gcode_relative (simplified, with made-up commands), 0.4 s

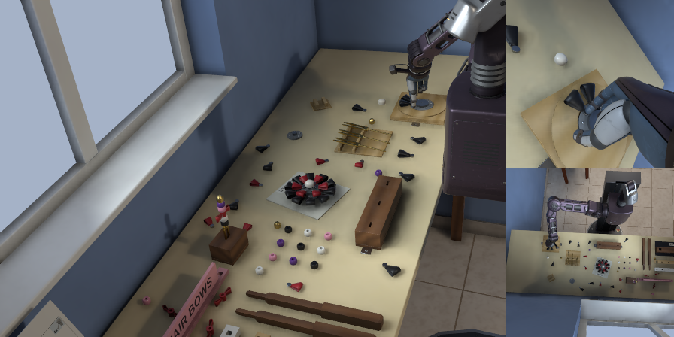R 304 -555 42, -5 17 -98, 29 -94 -18, 17, tips 13 19 105, 12 59 105, 5 37 62, -8 34 55, -18 33 50. Base. Camera -41 1184 1021, 39 -73 -55, -91 -39 -13

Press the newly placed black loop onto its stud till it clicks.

G91 G1 X-0.6 Y-0.8 Z-8.7 A0.1 B-0.1 C0.0 S17.2
M100 (index) -0.4 1.1 -0.2
